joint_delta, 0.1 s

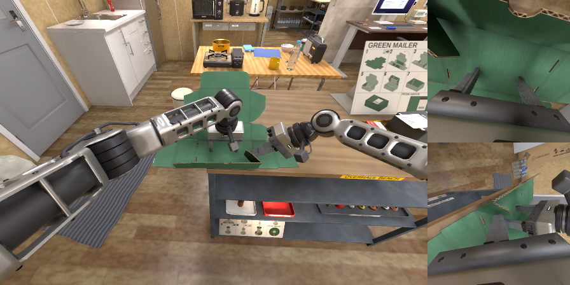R joints 55 53 -69 93 111 -53 23, 471 -138 892, 10 74 -67, 1 67 74, 0. L joints 66 -2 -73 59 53 -87 56, 526 -39 856, 15 0 -99, 2 100 0, 80. Torso joints 427. Base. Head 0 46. Camera 120 0 1302, 70 0 -72, -1 -100 0

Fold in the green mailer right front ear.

R494496489529475526532500 L495499498494501506493500 B500500500
